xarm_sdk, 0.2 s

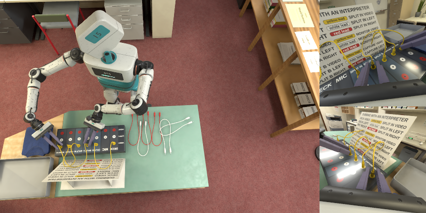R 644 -227 86, 46 75 -48, 85 -53 0, 26. L 584 -49 86, 84 -20 -50, -24 -97 0, 26. Base. Camera 779 458 1507, -37 -6 -93, -21 98 2
right.set_servo_cartesian([643.9, -227.0, 86.2, -179.5, -61.5, 57.7])
right.set_gripper_position(172)
left.set_servo_cartesian([584.5, -49.5, 85.7, -179.8, -59.7, -13.8])
left.set_gripper_position(172)
base.move(0.0, 0.0, 0.0)

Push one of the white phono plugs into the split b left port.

right.set_servo_cartesian([640.8, -232.2, 89.2, -179.5, -61.5, 57.7])
left.set_servo_cartesian([577.6, -47.9, 89.7, -179.8, -59.7, -13.7])
base.move(-0.1, 0.0, 0.0)
